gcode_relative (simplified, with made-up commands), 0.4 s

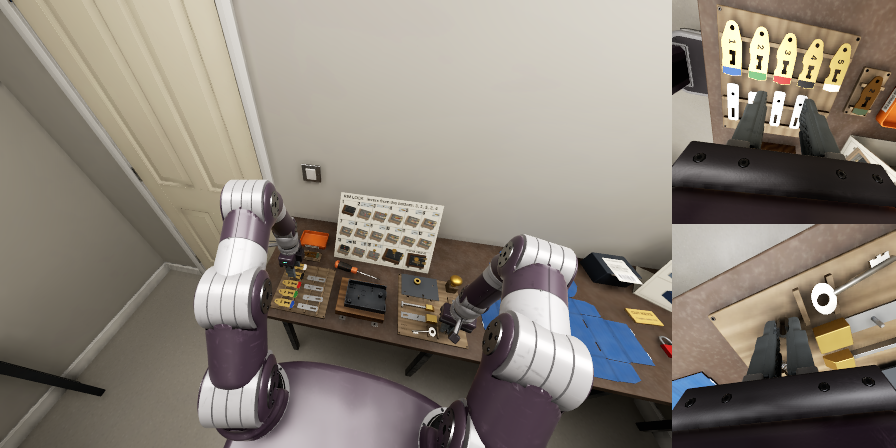R 400 -296 931, 1 0 -100, 21 98 0, 13. L 457 276 1031, 0 1 -100, 100 1 0, 38. Base. Camera 23 18 1745, 69 15 -70, 22 -98 0

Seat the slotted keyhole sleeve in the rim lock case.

T1 G91 G1 X1.0 Y23.3 Z60.0 A0.0 B-0.2 C1.0 S0.0
T2 G91 G1 X0.0 Y-0.3 Z0.1
